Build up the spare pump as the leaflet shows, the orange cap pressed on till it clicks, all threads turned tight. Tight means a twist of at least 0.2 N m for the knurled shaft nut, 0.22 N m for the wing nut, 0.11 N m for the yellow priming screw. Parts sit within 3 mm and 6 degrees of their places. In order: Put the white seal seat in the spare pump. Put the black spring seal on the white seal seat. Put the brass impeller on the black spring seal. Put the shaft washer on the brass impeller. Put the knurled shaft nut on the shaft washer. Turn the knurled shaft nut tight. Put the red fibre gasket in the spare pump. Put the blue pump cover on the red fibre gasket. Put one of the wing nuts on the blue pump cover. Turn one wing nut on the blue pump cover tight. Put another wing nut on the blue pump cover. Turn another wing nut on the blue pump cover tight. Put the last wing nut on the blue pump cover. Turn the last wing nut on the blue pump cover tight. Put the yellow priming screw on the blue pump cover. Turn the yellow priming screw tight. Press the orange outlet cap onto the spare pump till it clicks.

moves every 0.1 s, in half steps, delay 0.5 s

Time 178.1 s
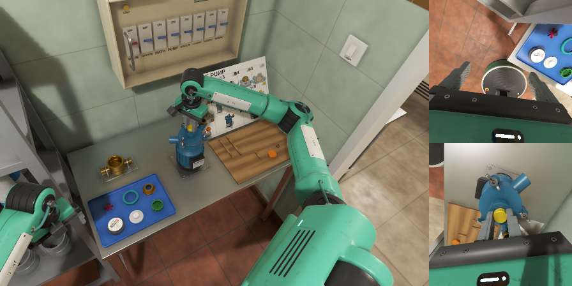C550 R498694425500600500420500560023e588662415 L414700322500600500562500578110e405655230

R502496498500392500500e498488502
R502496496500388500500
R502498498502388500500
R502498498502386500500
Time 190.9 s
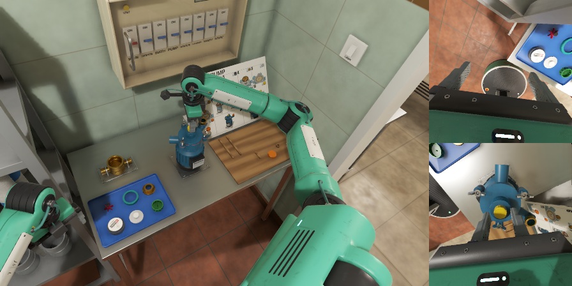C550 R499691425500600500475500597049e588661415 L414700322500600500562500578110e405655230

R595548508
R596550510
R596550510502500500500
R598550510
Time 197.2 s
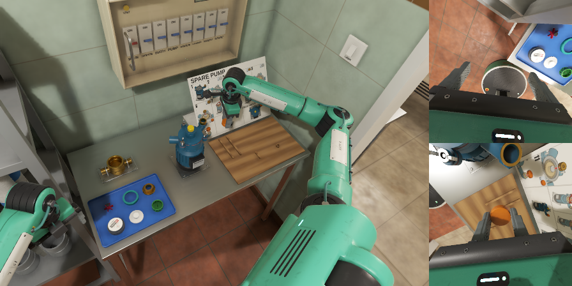C550 R532703444500600500475500597037e618659410 L414700322500600500562500578110e405655230

R494506499
hold
hold
hold
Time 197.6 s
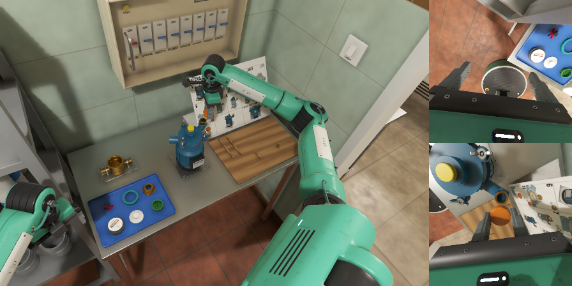C550 R513694446500600500475500597037e599660414 L414700322500600500562500578110e405655230

R500522496
R499544494
R502540496
R502522498
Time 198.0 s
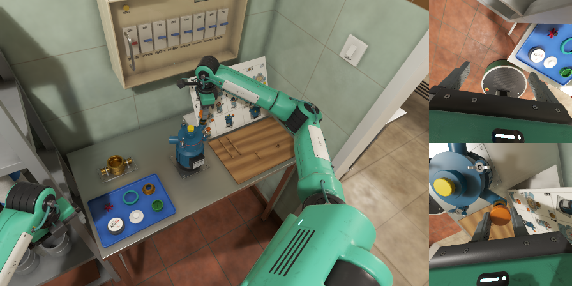C550 R510696447500600500475500597037e596661415 L414700322500600500562500578110e405655230

R500510496
R500508496
R500510496
R500512498
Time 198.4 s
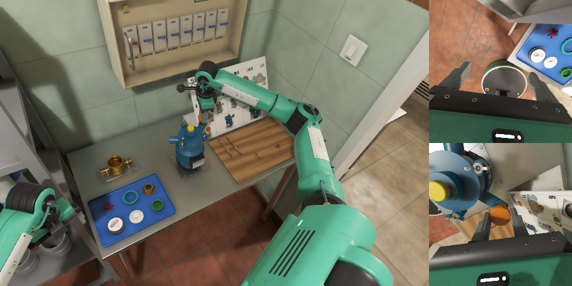C550 R510702446500600500475500597037e596662414 L414700322500600500562500578110e405655230

R500516498
R500520498
R500520498
R500518498
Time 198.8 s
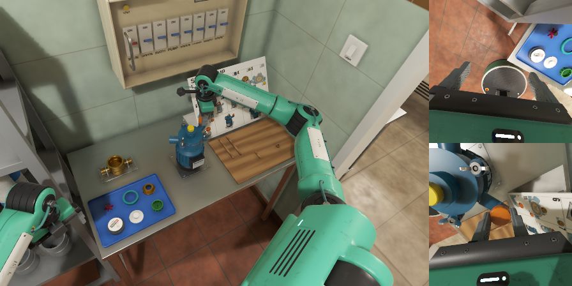C550 R510705446500600500475500597037e597664414 L414700322500600500562500578110e405655230

R500506496
R500494496
R500492496
R500490496
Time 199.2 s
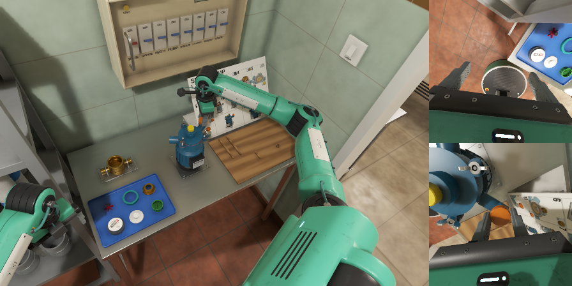C550 R510706446500600501475499597037e597664414 L414700321500600500562500578110e405655230

hold
hold
R500490496498500500517
hold
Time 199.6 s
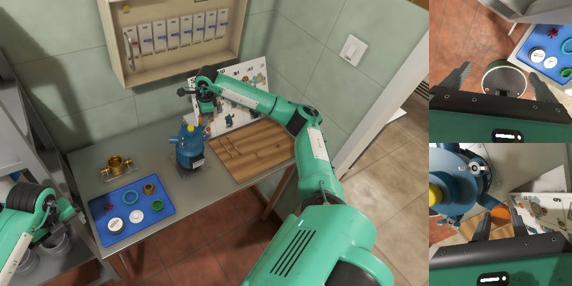C550 R510706446500600500475500597037e597664414 L414701322500600500562500578110e405655230

hold
R502500498500500500500
R502496498
R502472498
R500442496
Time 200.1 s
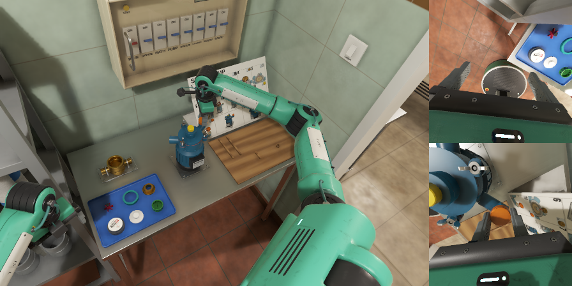C550 R510705446500600500475500597045e597664414 L414700322500600500562500578110e405655229

R501424492
R502418484
R510428459
R515442432
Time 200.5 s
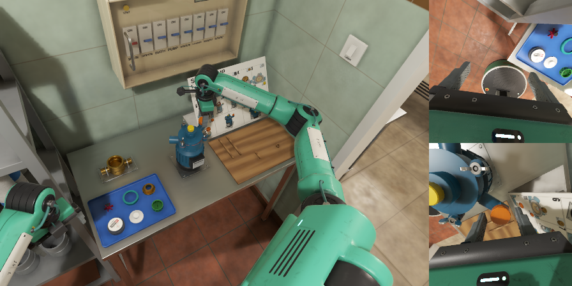C550 R510705446500600500475500597054e597664414 L414700322500600500562500578110e405655230

R521456413e530476497
R522466407e532468497
R521474411
R516480426
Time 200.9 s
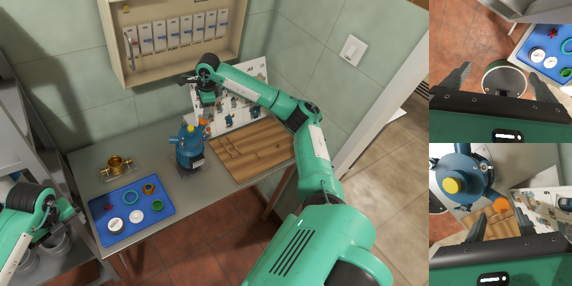C550 R510691445500600500475500597054e595659415 L414700322500600500562500578110e405655230

R507488455
hold
hold
R502498498
